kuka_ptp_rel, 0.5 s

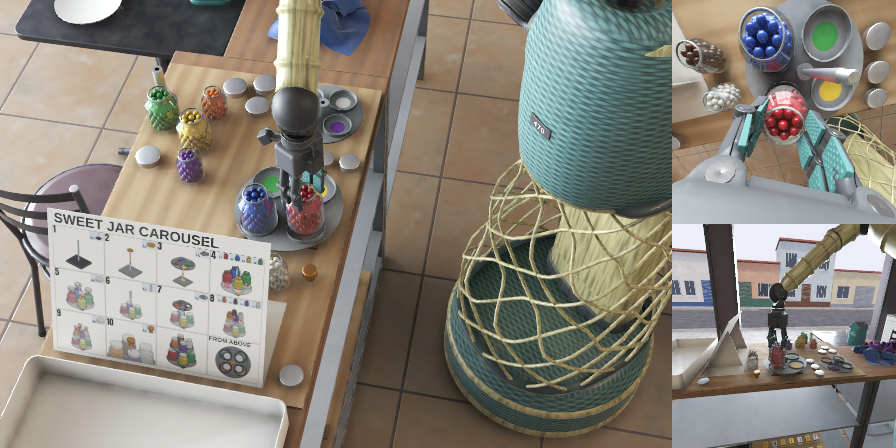R joints 139 28 29 119 -59 -47 -53, 639 -168 966, 1 1 -100, -95 -31 -1, 49. Torso joints 628. Base. Camera 1120 879 2388, -28 -53 -80, -87 50 -3

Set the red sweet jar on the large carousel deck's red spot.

PTP_REL {A1 -0.85, A2 -0.44, A3 -0.51, A4 0.01, A5 -0.71, A6 1.13, A7 0.44}
GRIP(34.2)
